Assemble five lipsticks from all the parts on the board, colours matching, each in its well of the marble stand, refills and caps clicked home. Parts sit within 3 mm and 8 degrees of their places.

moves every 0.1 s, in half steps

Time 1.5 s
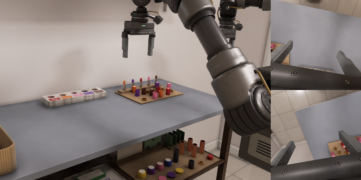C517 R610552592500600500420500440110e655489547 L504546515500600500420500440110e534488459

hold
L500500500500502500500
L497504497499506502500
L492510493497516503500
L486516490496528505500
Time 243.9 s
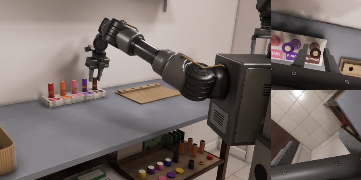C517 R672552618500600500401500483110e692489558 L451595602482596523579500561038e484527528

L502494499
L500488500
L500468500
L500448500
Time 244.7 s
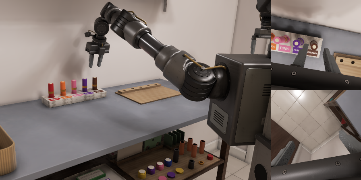C517 R672552618500600500401500483110e692489558 L451574601482596523579500561038e492518532

L500446500
L500466500e526484512
L500484500e511490504
hold
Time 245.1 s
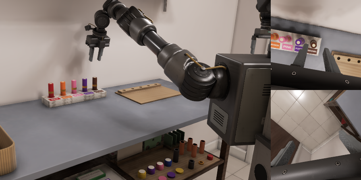C517 R672552618500600500401500483110e692489558 L451568601482596523579500561038e498515535

hold
hold
hold
hold
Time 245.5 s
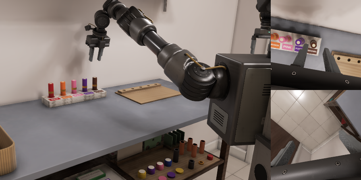C517 R672552618500600500401500483110e692489558 L451568602482596523579500561038e498515535

hold
hold
hold
hold
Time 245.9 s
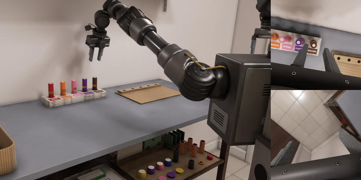C517 R672552618500600500401500483110e692489558 L451568602482596523579500561038e498515535

done
